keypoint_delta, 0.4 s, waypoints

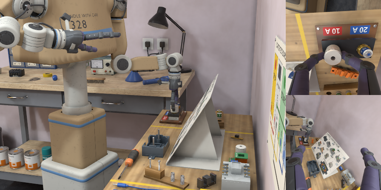R -129 125 1151, 79 14 59, 59 -39 -70, 126, tips 0 -74 146, 0 74 147. L 149 505 1666, 0 100 0, 27 0 96, 31, tips 0 23 146, 0 -24 146. Base. Camera 578, 0 26 97, 100 2 0

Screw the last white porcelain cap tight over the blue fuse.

R500500500500500500500500500 L499500499519501465481501533t500472488i500539480 B500500500
